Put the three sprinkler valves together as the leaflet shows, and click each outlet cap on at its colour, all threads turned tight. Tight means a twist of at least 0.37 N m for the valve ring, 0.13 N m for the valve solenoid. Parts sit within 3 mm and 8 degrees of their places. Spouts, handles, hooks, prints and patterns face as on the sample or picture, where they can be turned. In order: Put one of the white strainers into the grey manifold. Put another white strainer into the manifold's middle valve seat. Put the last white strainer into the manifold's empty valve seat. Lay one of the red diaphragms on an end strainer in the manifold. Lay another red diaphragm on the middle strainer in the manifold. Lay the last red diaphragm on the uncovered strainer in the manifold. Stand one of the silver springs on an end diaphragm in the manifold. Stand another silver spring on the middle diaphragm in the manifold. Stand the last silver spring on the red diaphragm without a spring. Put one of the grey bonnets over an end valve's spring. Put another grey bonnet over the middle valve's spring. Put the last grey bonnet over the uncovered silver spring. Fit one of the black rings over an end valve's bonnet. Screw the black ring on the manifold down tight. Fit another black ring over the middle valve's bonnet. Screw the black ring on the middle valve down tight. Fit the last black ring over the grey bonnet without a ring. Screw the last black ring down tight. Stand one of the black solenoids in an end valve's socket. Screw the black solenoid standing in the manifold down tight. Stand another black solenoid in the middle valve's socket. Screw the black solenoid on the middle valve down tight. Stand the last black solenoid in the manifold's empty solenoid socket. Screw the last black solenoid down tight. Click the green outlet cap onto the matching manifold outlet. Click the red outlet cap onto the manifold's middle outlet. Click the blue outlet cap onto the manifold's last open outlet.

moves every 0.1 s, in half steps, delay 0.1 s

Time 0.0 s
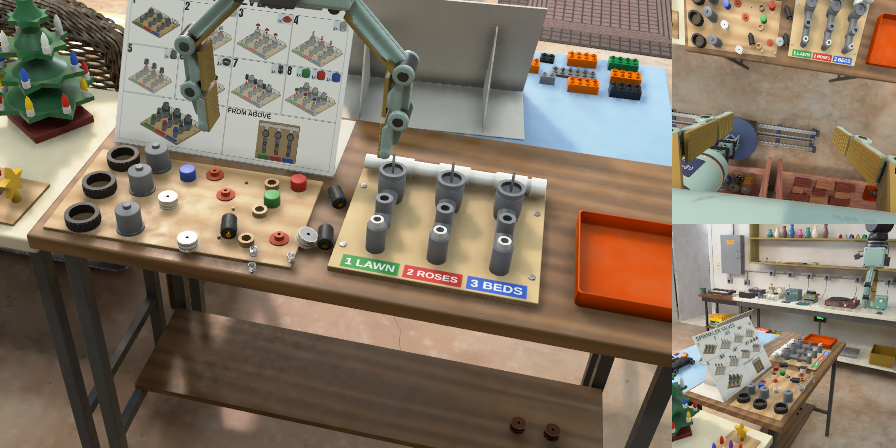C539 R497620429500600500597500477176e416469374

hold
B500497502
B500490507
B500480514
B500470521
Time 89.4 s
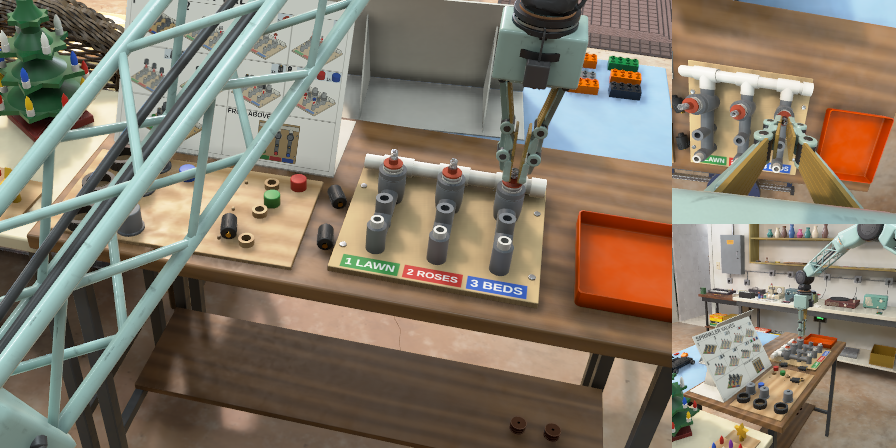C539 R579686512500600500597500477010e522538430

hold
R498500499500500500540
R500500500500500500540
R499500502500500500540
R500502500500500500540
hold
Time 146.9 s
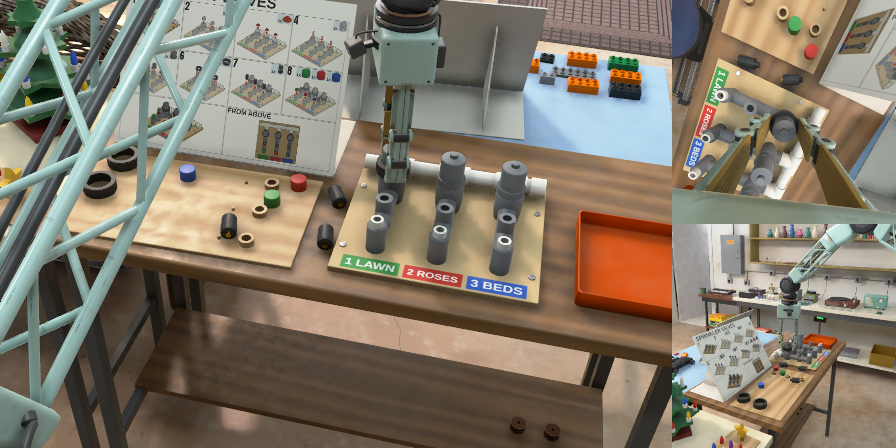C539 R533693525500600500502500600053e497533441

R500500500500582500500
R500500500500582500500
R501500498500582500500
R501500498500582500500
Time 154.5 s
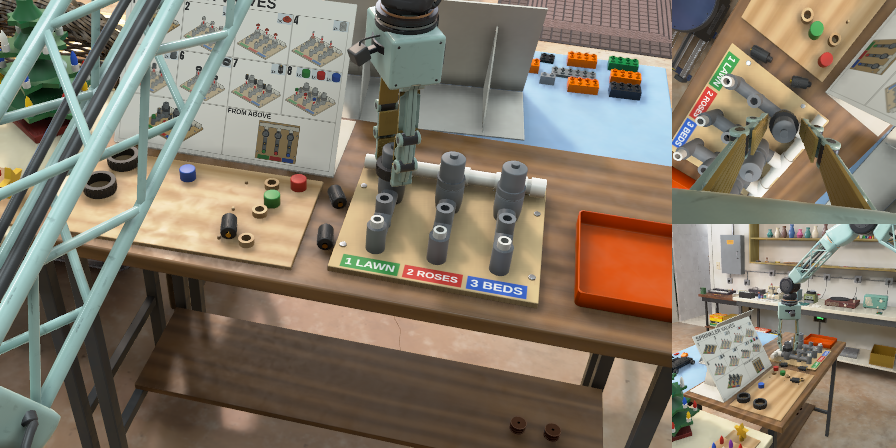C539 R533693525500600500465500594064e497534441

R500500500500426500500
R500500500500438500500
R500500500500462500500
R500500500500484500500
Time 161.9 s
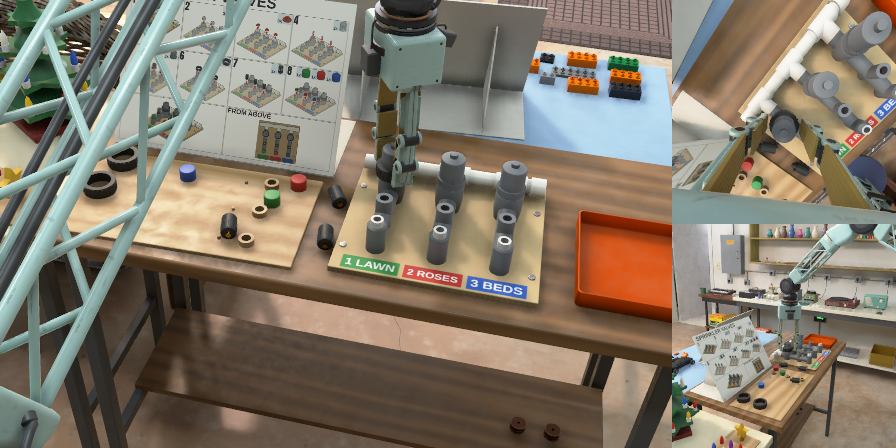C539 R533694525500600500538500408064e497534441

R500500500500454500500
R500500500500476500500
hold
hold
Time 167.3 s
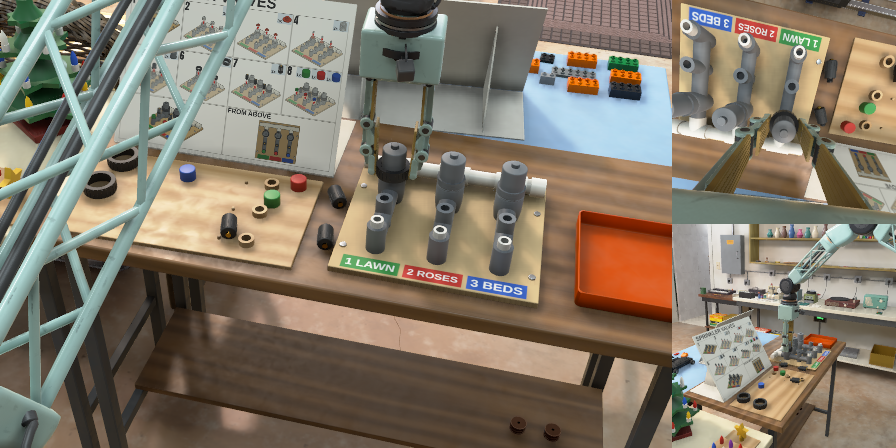C539 R533694525500600500402500517052e497534441

R498500499500504500511
hold
hold
hold
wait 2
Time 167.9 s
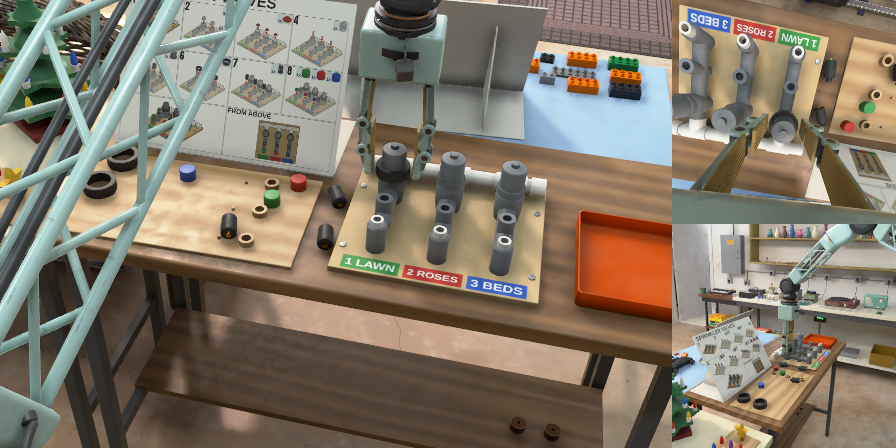C539 R533694525500600500402500519064e497534441

R502488501500500500505
R500474500
R500450500
R500432500
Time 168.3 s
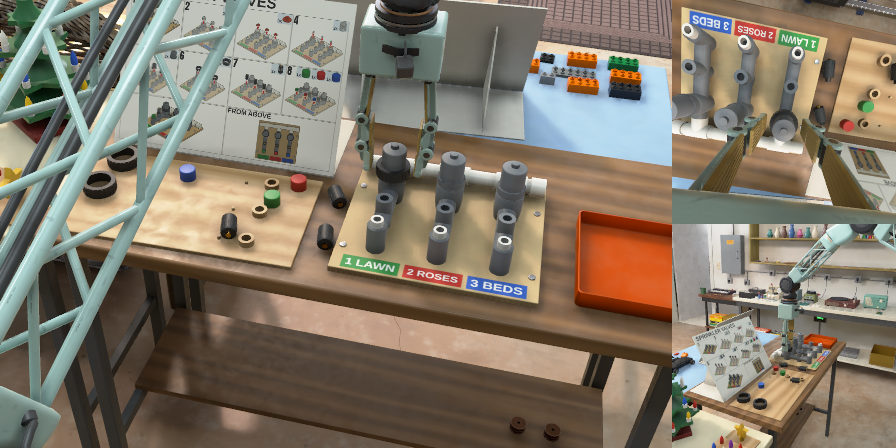C539 R533691525500600500402500519069e496532441

R492426502500490500500
R475434505500478500500
R443460512497460501500
R416484518497444501500
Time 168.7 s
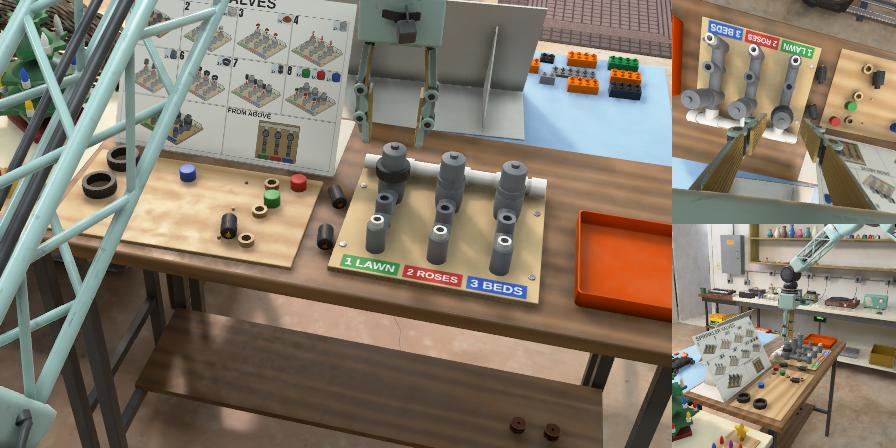C539 R531677525500600501401500512069e493524436

R396504522498430499500
R392512521500424500500
R392516521499420502500
R395518521499420502500
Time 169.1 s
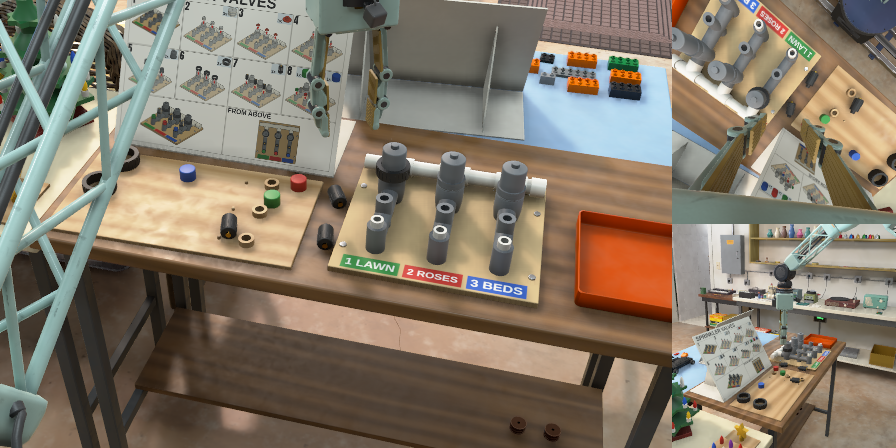C539 R511676529501600500406501465069e481521439

R397518520499420502500
R400516519501418503500
R403518522501418503500
R404518520501420503500
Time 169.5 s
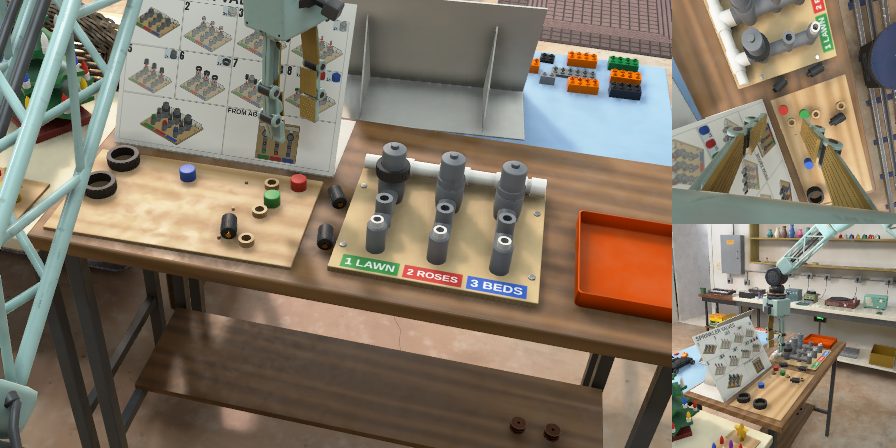C539 R489680534501600500442500418069e469522443

R403516519501420503500
R403516519501420503500
R403516519501420503500
R403518522501420503500
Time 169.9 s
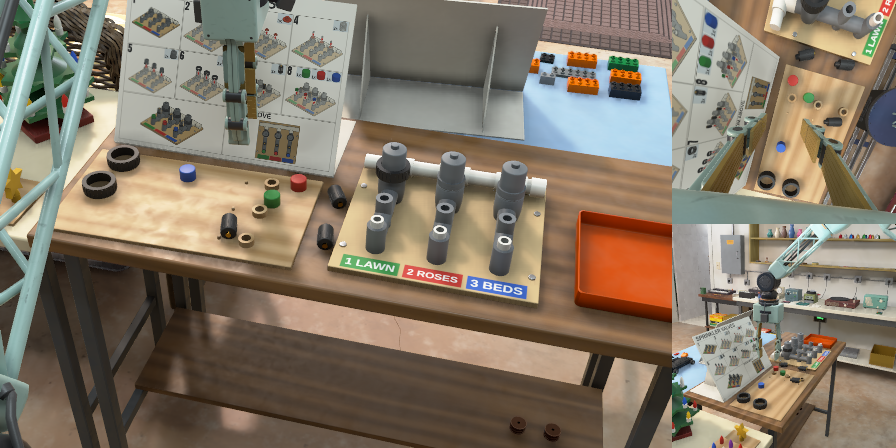C539 R469683538501600500498500400069e457525446

R400518519502418501500
R397518520502420501500
R393518522502420501500
R395518523499422502500
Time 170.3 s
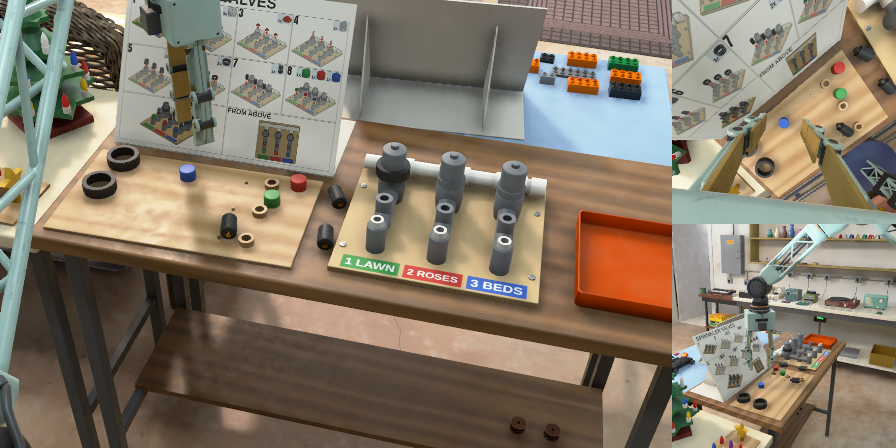C539 R448687542501600500555500416069e445529450

R397522520499426502500
R403524519501434503500
R419526516502450504500
R439528512503466502500
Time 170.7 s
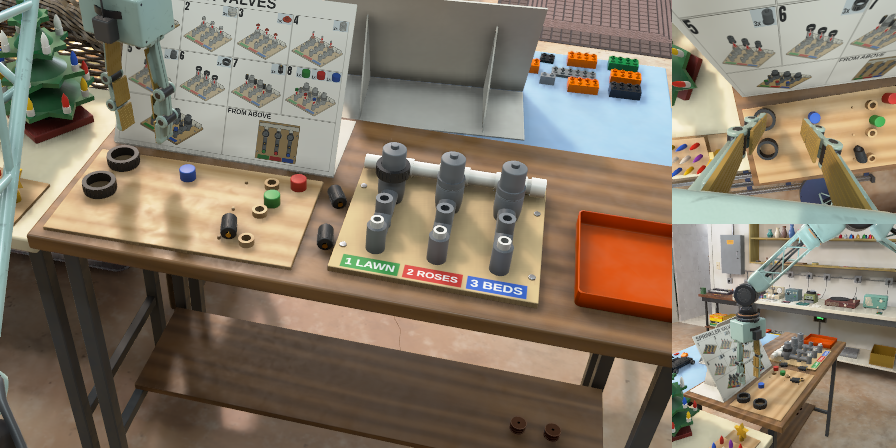C539 R426691546501600499590499456069e432535453

R464528507502482501500
R482520505
R496512502
hold
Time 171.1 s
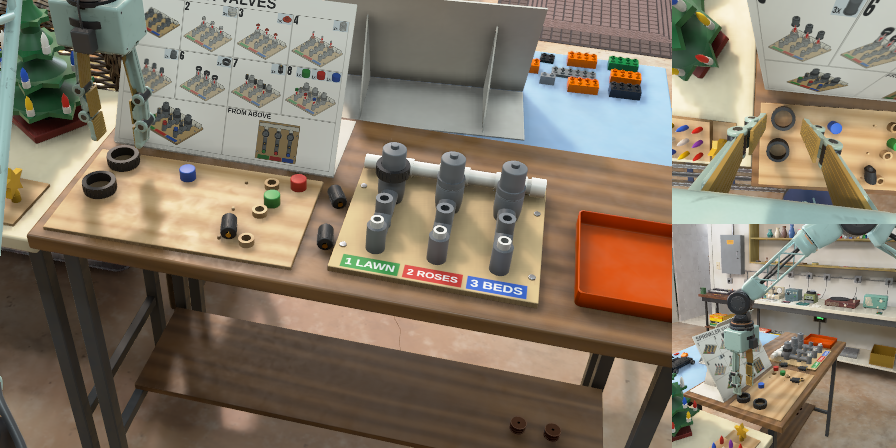C539 R417697548501600499596499472069e426540455

hold
hold
R500512500
R500526500
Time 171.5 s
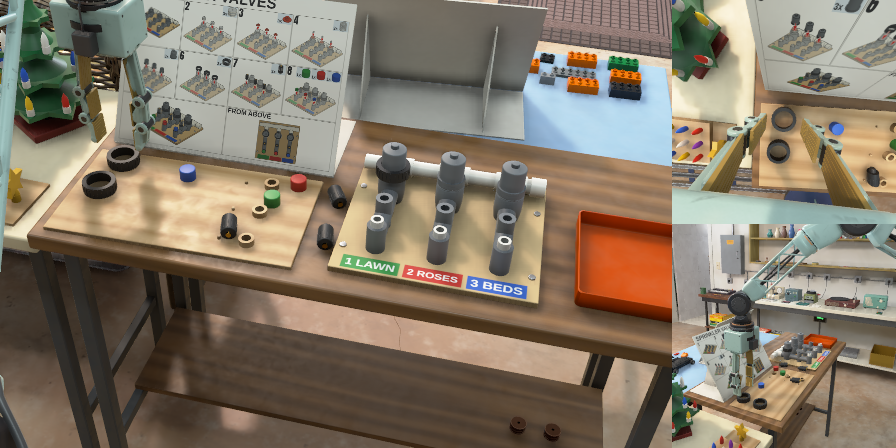C539 R417697548501600500596499472069e426540455

R500540500
R500542500
R499532502502500501500
R500522500
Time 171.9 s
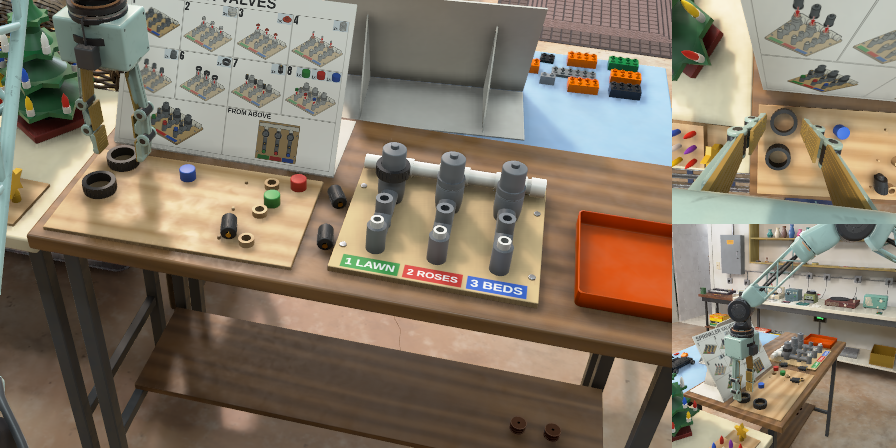C539 R417704548500600500596499471069e426544458

R500508500
R500502500
hold
hold
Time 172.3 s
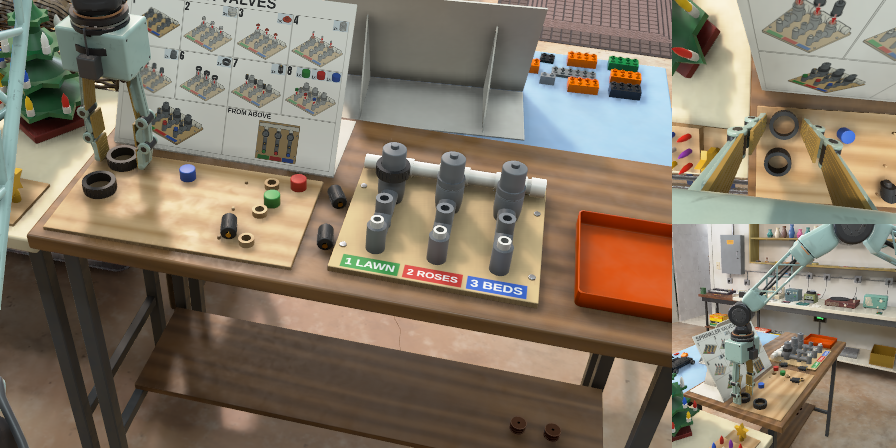C539 R417707548500600500596500471069e426546458

R500500500500500500480
hold
hold
hold
hold
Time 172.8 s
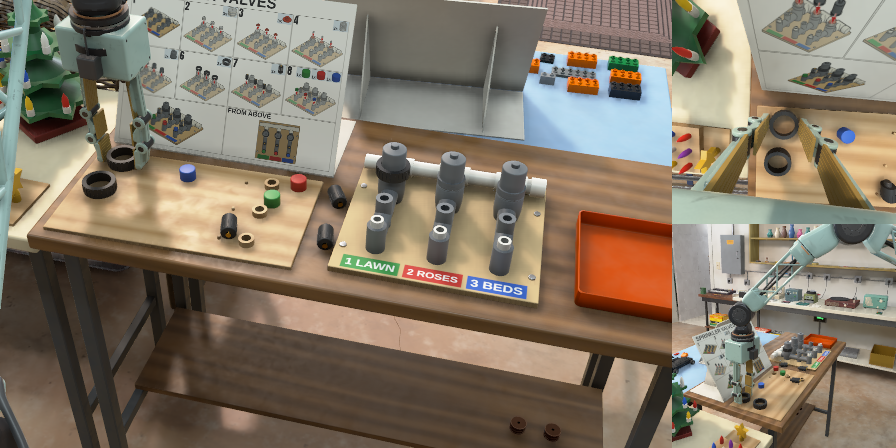C539 R417707548500600500596500471053e426546458

hold
R500500500500500500495
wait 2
R500488500
R502474501
R511454498500492500500
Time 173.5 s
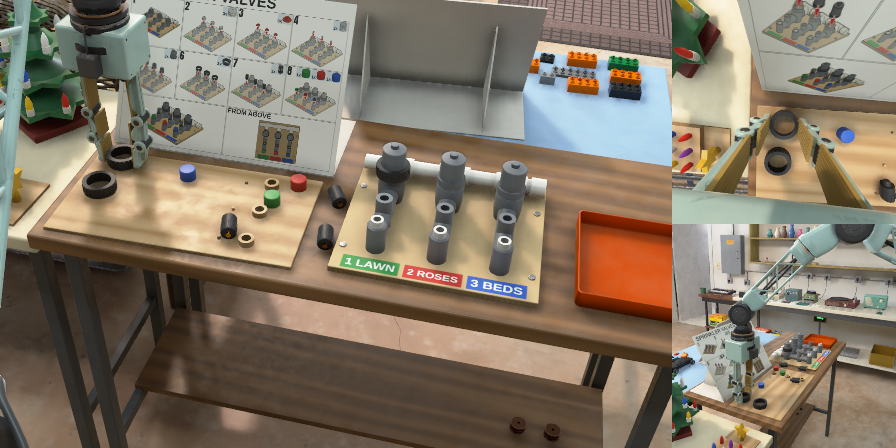C539 R417706548500600500596500471053e426545458

R526446493500484500500
R555448486497470501500
R584456482497458501500
R603468480497450501500
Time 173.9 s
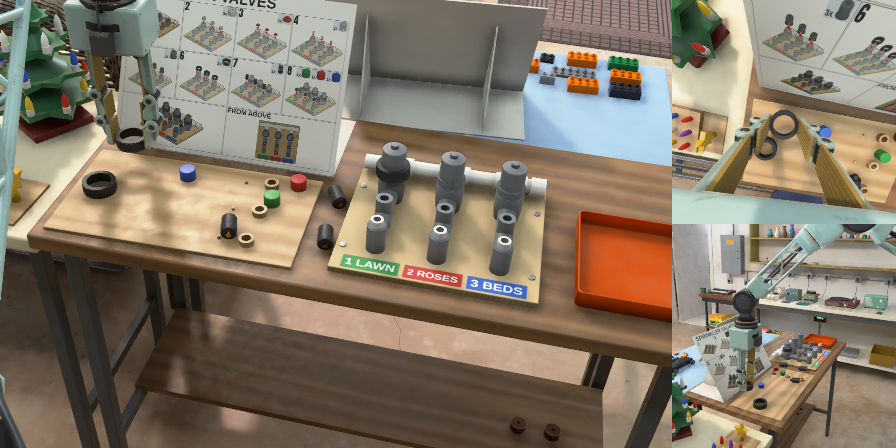C539 R425695546500600501599500487053e430537454

R607472478497446501500
R607476478498442499500
R607478478499440497500
R605478477499438497500
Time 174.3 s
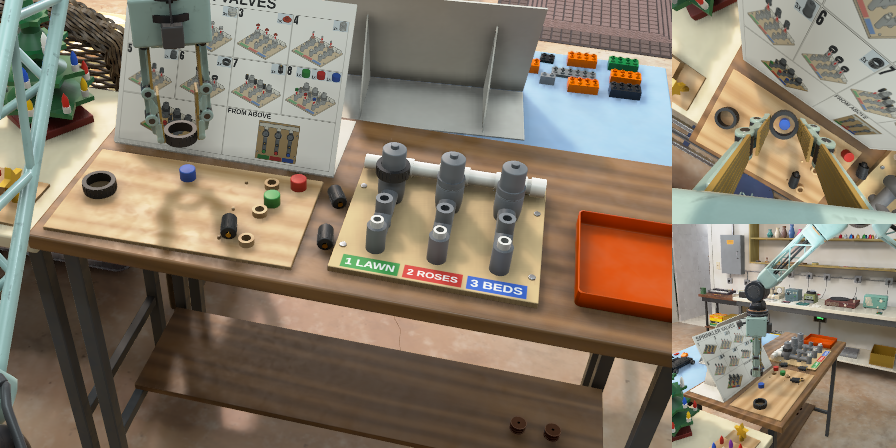C539 R447689542499600500596501528053e444531451

R604478478499438497500
R604478478499438497500
R601476479499438497500
R600478481498438499500
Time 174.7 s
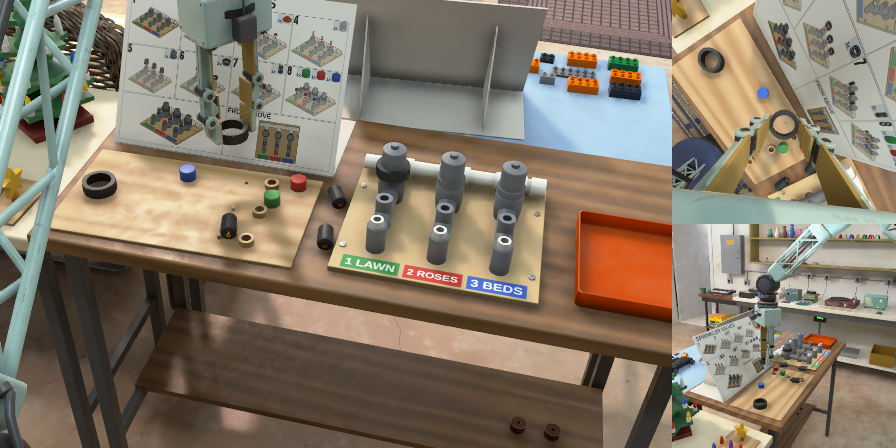C539 R469685537499600501574500567053e457525447

R598478479497438498500
R601480479499438497500
R600480481499438497500
R598478479499438497500
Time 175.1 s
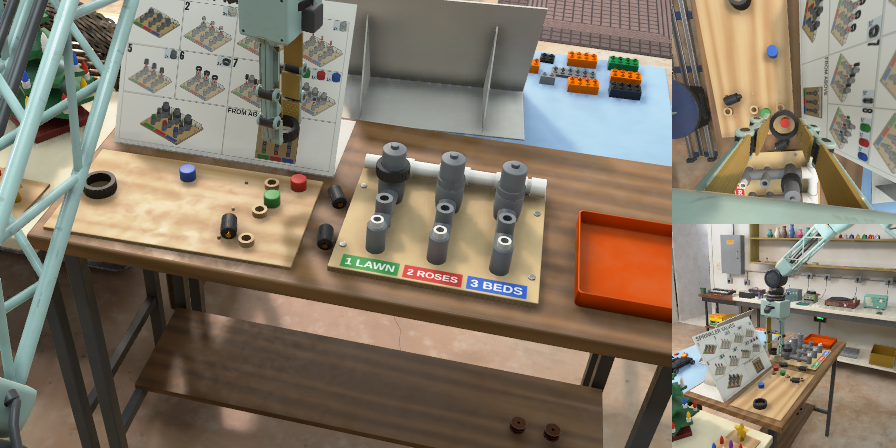C539 R490680533499600500537500593053e469523443

R601478479499438497500
R604480478499438497500
R605482479501438498500
R605488477500440500500
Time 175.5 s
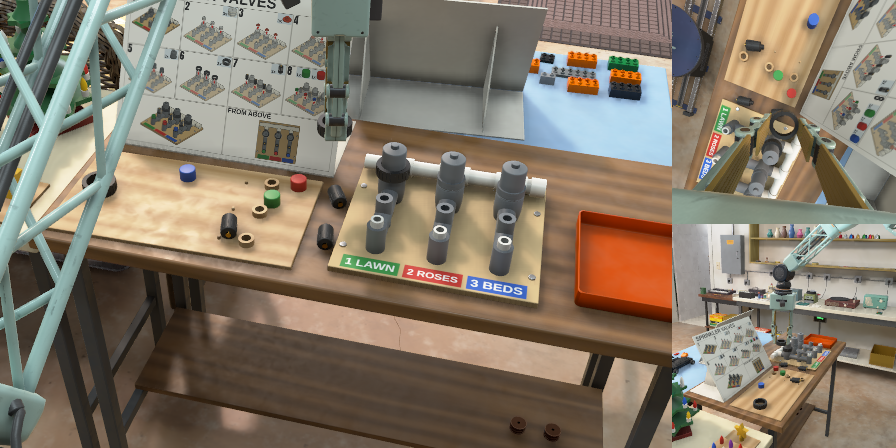C539 R511676529499600500492500600053e481521439

R608490476499440497500
R609496477499442497500
R609500477499444497500
R604504478501450498500
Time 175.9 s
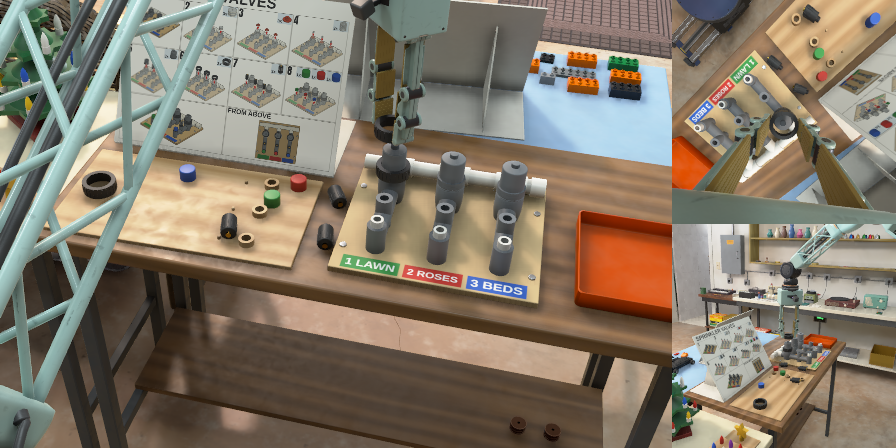C539 R534674524499600500451500587053e494523435

R597508481501456498500
R581514484499466497500
R562520486499478497500
R536522493
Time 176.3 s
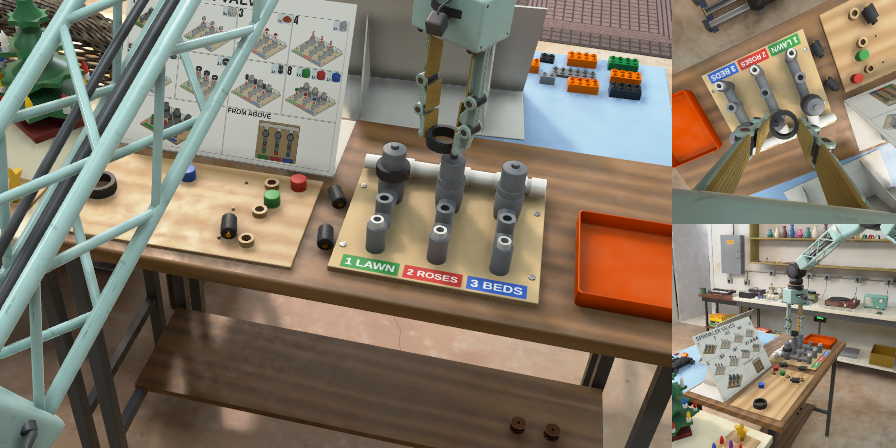C539 R553676520499600499428499569053e506527433

R515520496
R503512499
hold
hold
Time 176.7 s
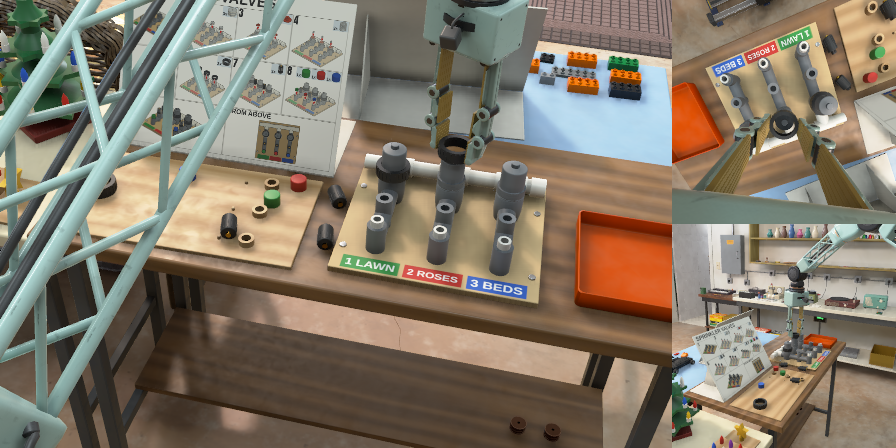C539 R556680519500600500426500567053e509530433

hold
R500502500
R500506500
R498510499
R498512499
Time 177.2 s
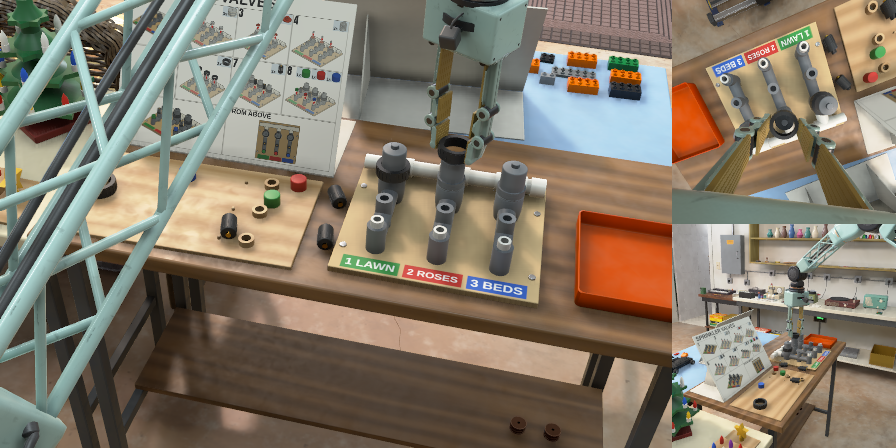C539 R556680519500600500426500568053e508530433

R500512500
R500512500
R500512500
R500510500
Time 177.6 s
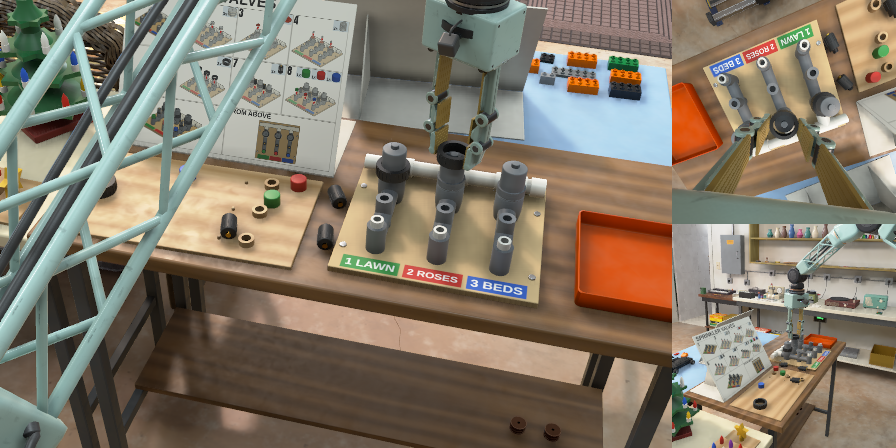C539 R556683519500600500426500568053e509532434

R500510500
R500512500
R500512500
R500512500
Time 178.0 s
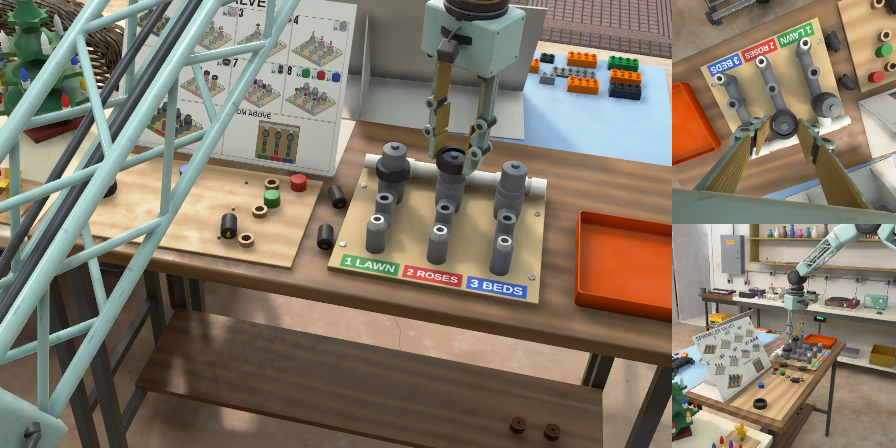C539 R556685519500600500426500568053e509533435

R500510500
R500512500
R500512500
R500512500
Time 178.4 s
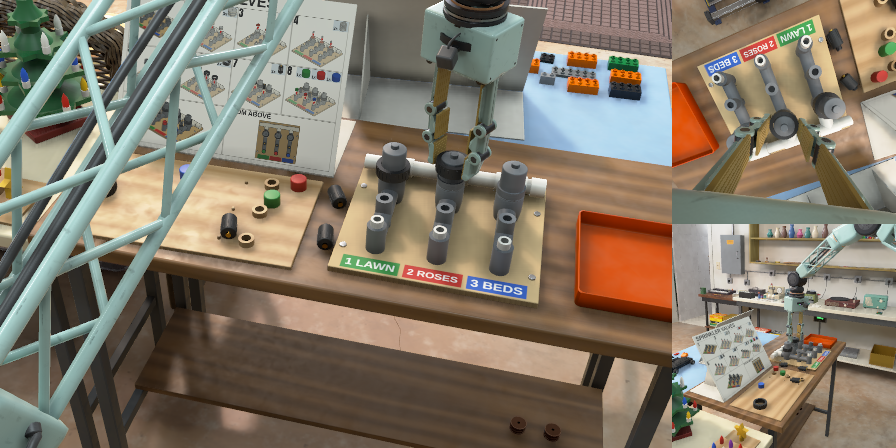C539 R556687519500600500426500568053e510534435

R500512500
R500512500
R500512500
R500512500
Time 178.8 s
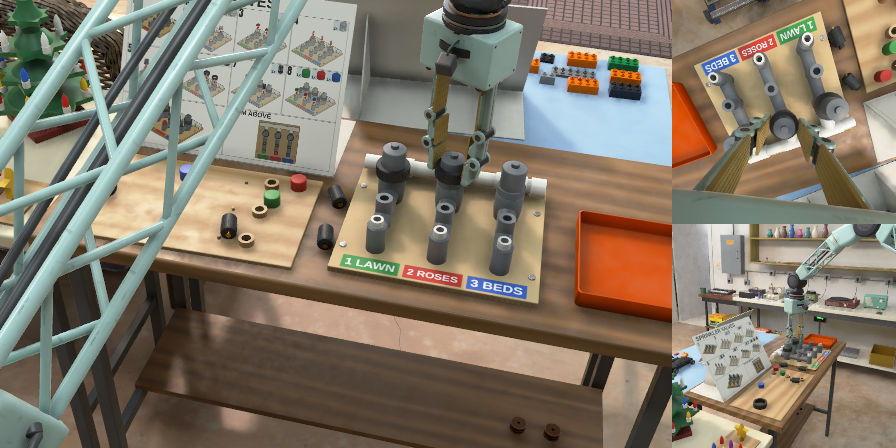C539 R556690519500600500426500568053e510536436

R500510500
R500506500
R500500500
hold
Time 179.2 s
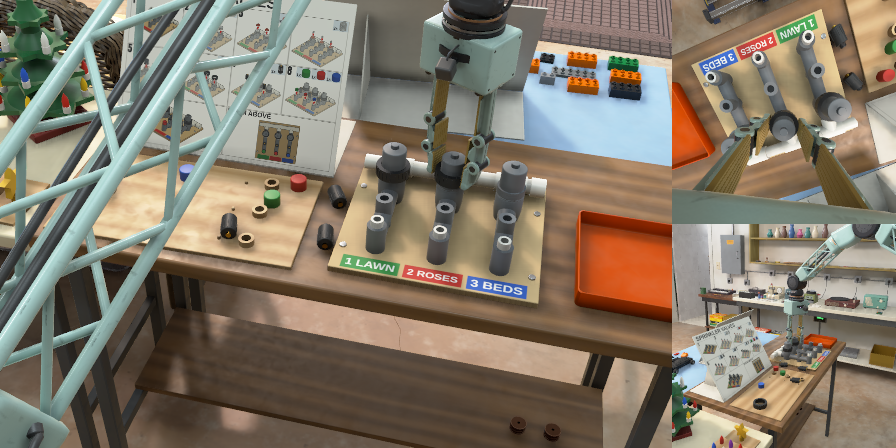C539 R556692519500600500426500568053e510537437

hold
hold
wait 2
R500500500500526500500
R500500500500556500500
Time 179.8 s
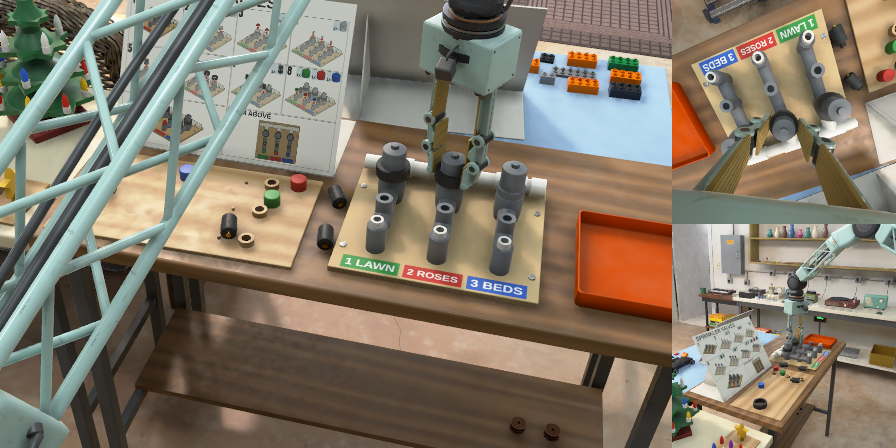C539 R556692519500600500426500568053e510537437

R500500500500576500500
R500500500500582500500
R500500500500584500500
R500500500500584500500
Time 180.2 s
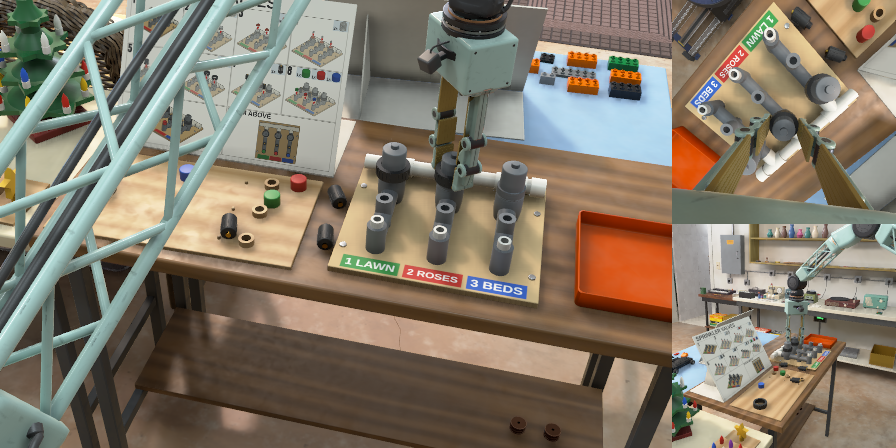C539 R556692519500600500467500594053e510537436

R500500500500584500500
R500500500500586500500
R500500500500586500500
R500500500500586500500
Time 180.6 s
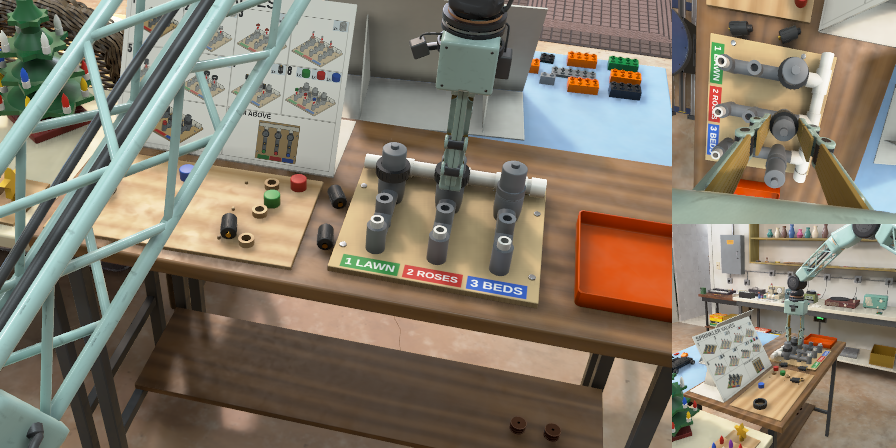C539 R556692519500600500528500596053e510537436

R500500500498586499500
R500500500498584499500
R500500500500584500500
R499500497502586501500
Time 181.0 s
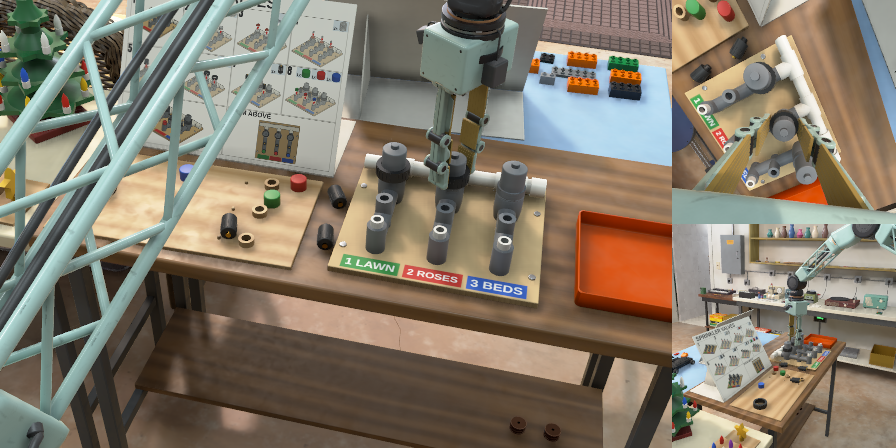C539 R556692519500600500579500561053e510537437

R499500497500586500500
R498500499500586500500
R498500499499584502500
R498500499499586502500
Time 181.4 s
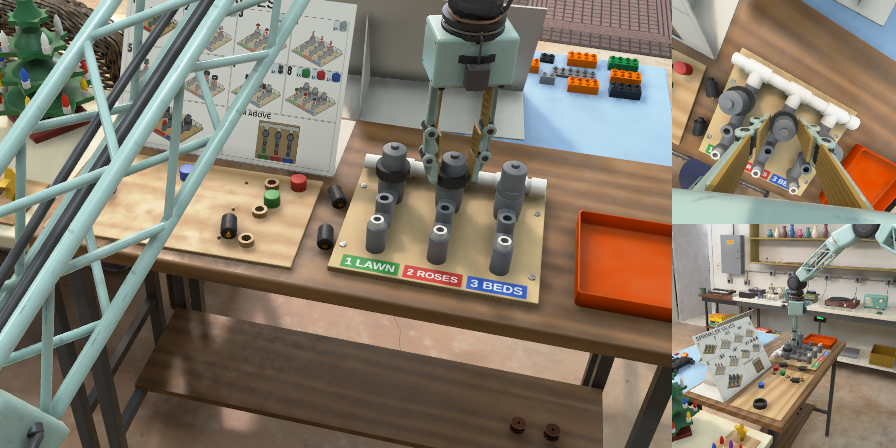C539 R556692519500600500600500504053e510536436

R498500499500586500500
R498500499500586500500
R498500499499584502500
R498500499499586502500
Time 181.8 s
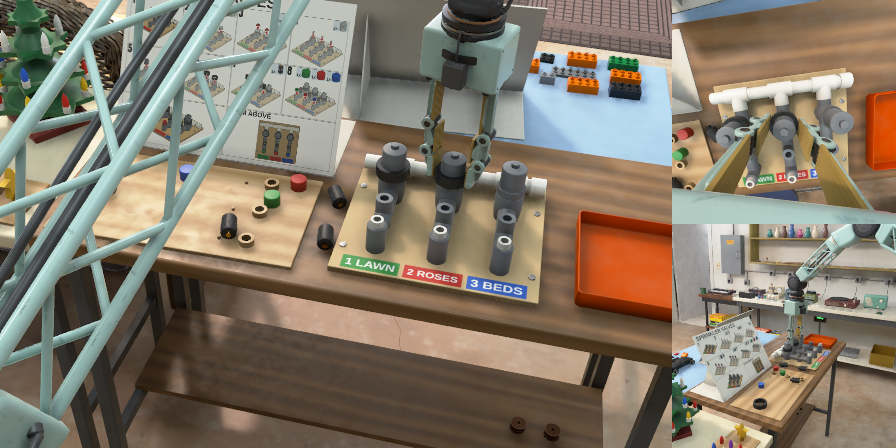C539 R556692519500600500583500444053e510536436

R498500499500586500500
R498500499500586500500
R498500499499586502500
R498500499499586502500
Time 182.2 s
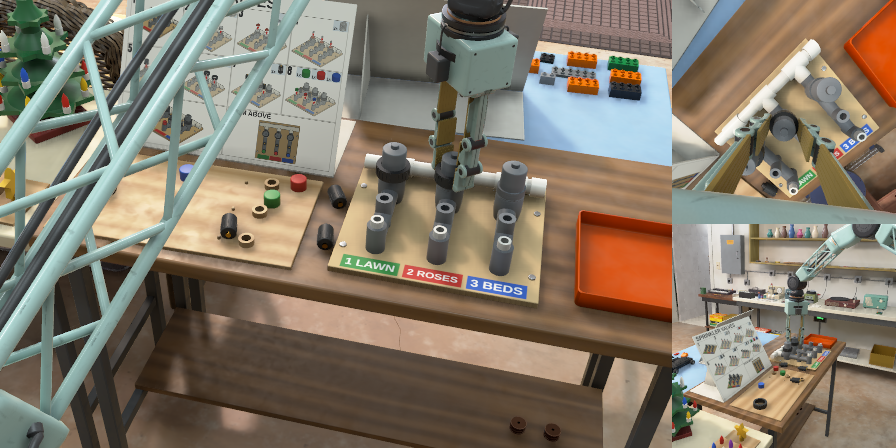C539 R556692519500600500535500406053e510537437

R498500499500584500500
R498500499500586500500
R498500499500586500500
R498500499500586500500
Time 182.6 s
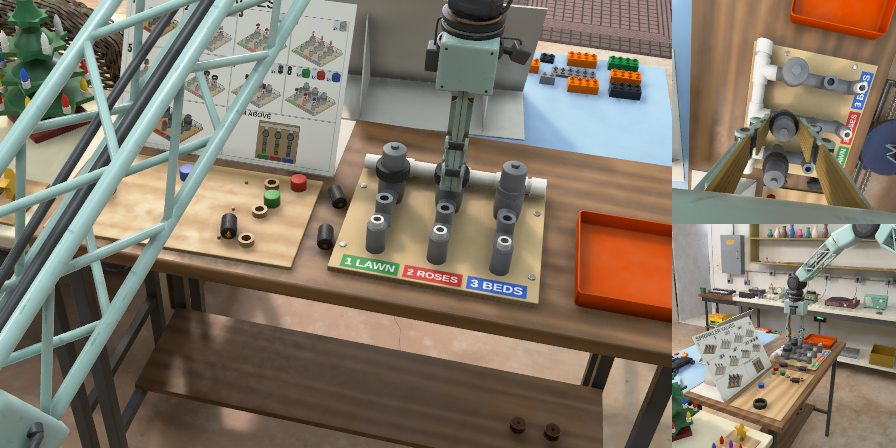C539 R556692519500600500473500404053e510537437

R498500499500584500500
R498500499500584500500
R498500499500586500500
R498502499500586500500
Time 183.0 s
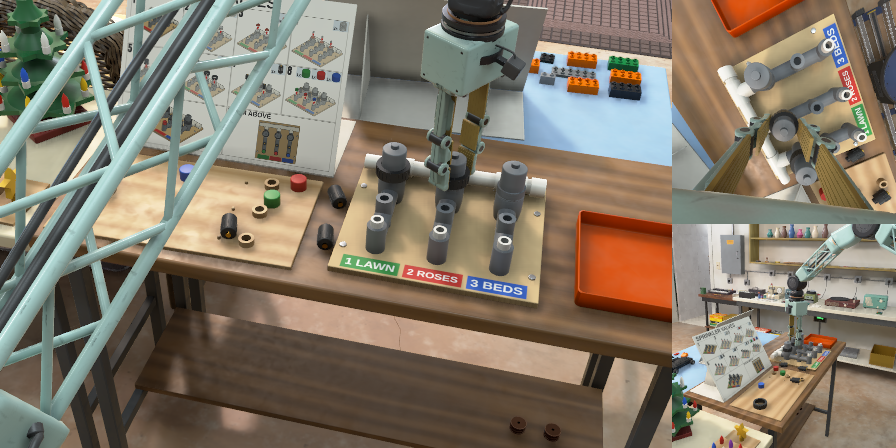C539 R556692519500600500422500438053e510537437

R500502500500586500500
R500502500500586500500
R500502500500578500500
R500502500500564500500
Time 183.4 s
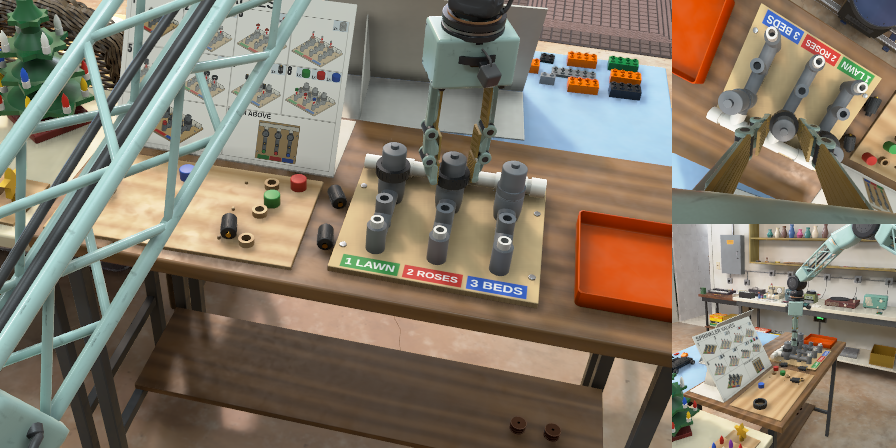C539 R556692519500600500400500496053e510537437

R500500500500542500500
hold
R500500500500504500500
hold
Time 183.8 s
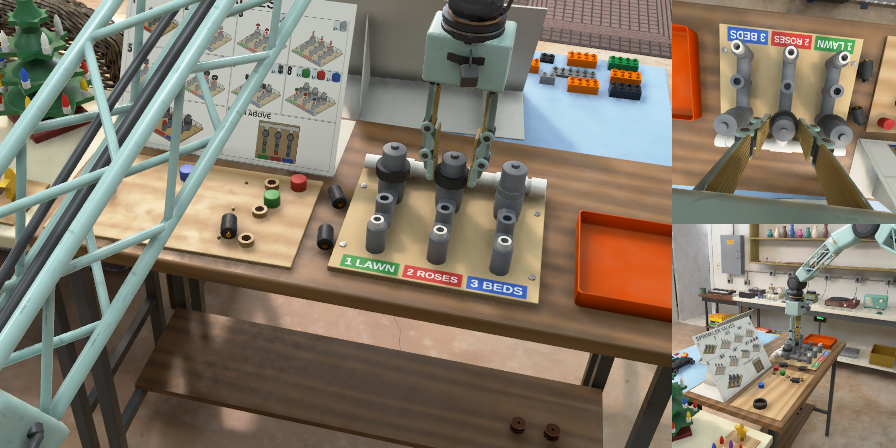C539 R556692519500600500404500528053e510537437

hold
R500500500500502500511
hold
hold
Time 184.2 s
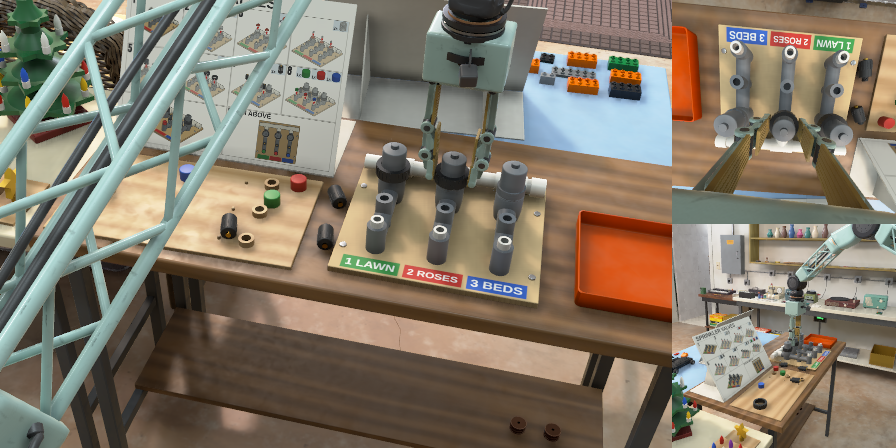C539 R556692519500600500404500529059e510537437

hold
R500500500500484500500
R500500500500458500500
R500500500500434500500
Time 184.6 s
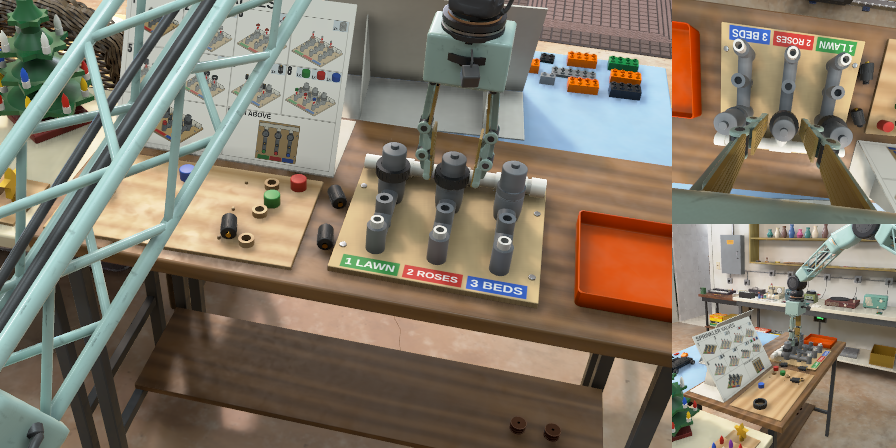C539 R556692519500600500402500521064e510537437

R500500500500422500500
R500500500500418500500
R500500500500418500500
R500500500500418500500
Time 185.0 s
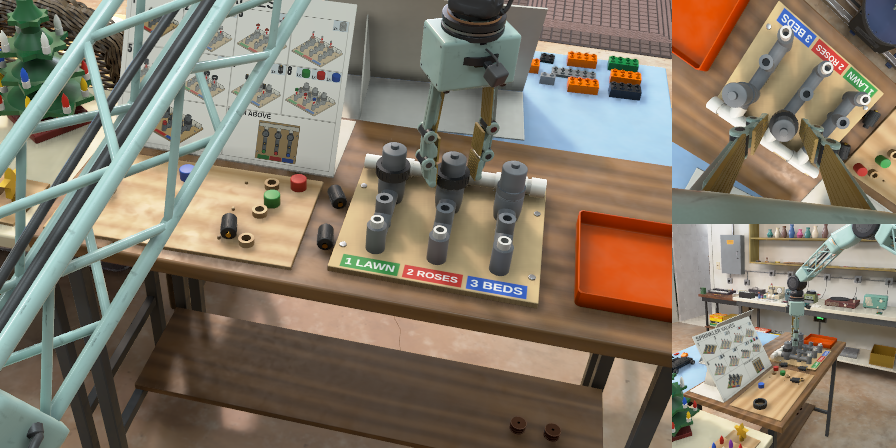C539 R556692519500600500406500466064e510537437

R500500500500420500500
R500500500500418500500
R500500500500418500500
R500500500500418500500
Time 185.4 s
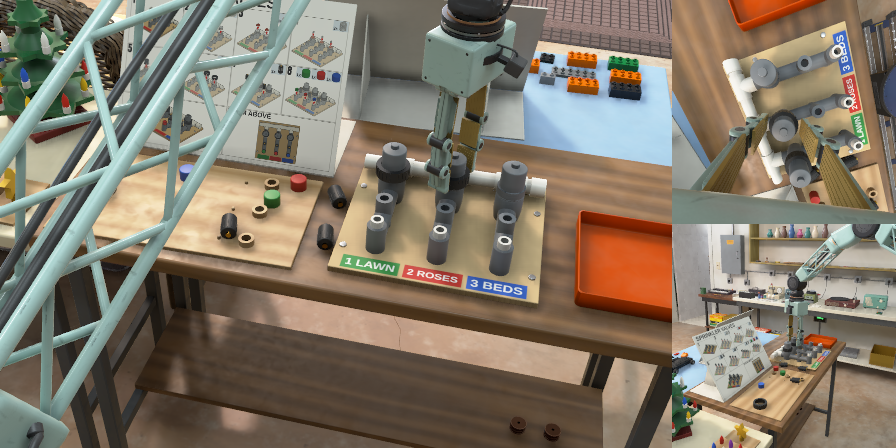C539 R556692519500600500442500419064e510537437

R500500500500418500500
R500500500500418500500
R500500500500418500500
R500500500500418500500
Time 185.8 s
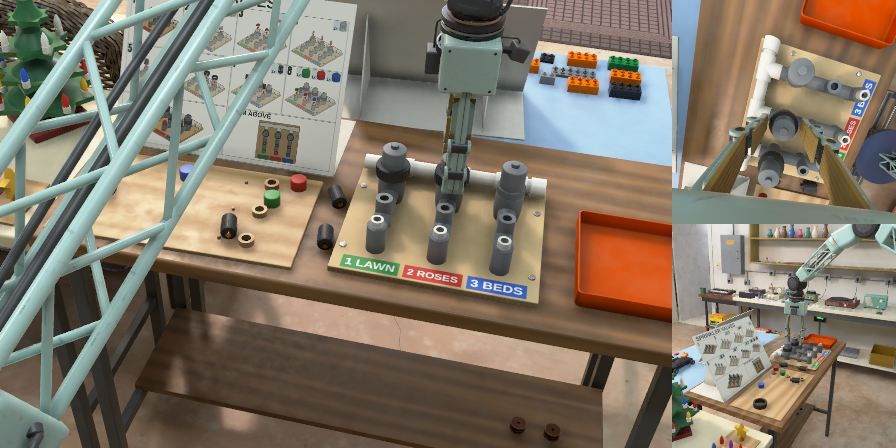C539 R556692519500600500498500400064e510537437

R500500500500418500500
R500500500499418502500
R500500500499418502500
R500502500500418500500
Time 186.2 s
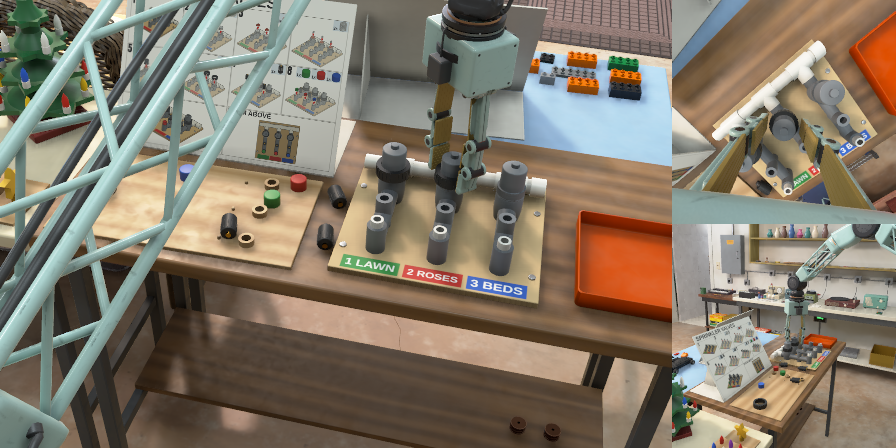C539 R556692519500600500555500417064e510537437

R500500500500418500500
R500500500500418500500
R500500500500418500500
R500500500500416500500
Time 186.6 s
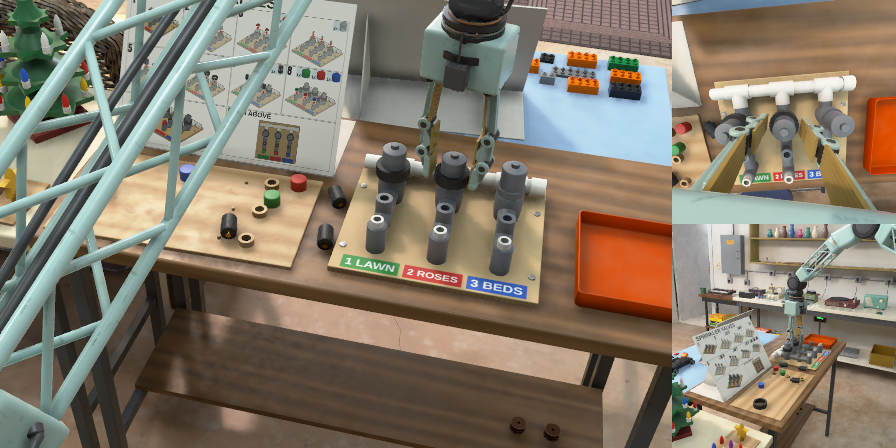C539 R556693519500600500593500462064e510537437

R500498500500416500500
R500500500500416500500
R500500500500414500500
R500500500500414500500
